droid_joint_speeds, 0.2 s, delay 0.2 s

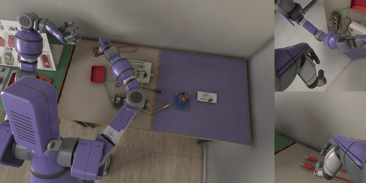R joints 120 32 -85 72 80 -34 38, 728 -43 48, 9 48 -87, 96 18 21, 10, tips 18 29 107, 17 65 108, 7 43 74, -10 40 66. L joints 117 8 -17 60 104 -92 -147, 627 -33 351, 48 -88 0, 84 46 29, 10, tips 18 -29 107, 18 -65 108, 7 -43 74, -10 -40 66. Torso joints 261. Base. Camera 121 -371 1068, 33 4 -94, 14 -99 1

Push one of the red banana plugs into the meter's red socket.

[-0.08, -0.10, -0.05, 0.02, -0.25, 0.08, 0.25, 0.90, 0.000, 0.000, 0.000, 0.000, 0.000, 0.000, 0.000, 0.000, 0.000, 0.000, 0.000, 0.000, 0.00, 0.00, 0.00, 0.00, 0.00, 0.00, 0.00, 0.89, 0.000, 0.000, 0.000, 0.000, 0.000, 0.000, 0.000, 0.000, 0.000, 0.000, 0.000, 0.000, 0.000, 0.000, 0.000, 0.00]
